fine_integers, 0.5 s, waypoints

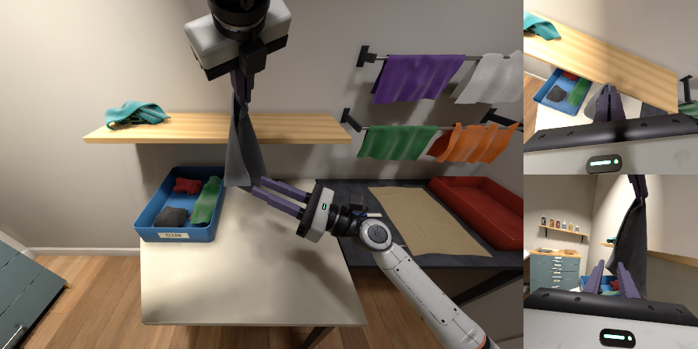R 482 1 286, 44 89 14, 89 -45 3, 31. L 555 39 478, 70 8 -71, 40 -87 30, 3. Base. Head 0 38. Camera 157 0 576, 79 0 -61, 0 -100 0
48154,87,28567,-14035,-9060,-16458,3092,55502,3867,47801,26885,7574,11343,286,0,0,0,-20,6590

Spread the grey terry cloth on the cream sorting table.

49512,3336,29138,-14035,-9138,-16485,3092,55496,3863,47809,26879,7608,11340,75,0,-2,0,-25,6590
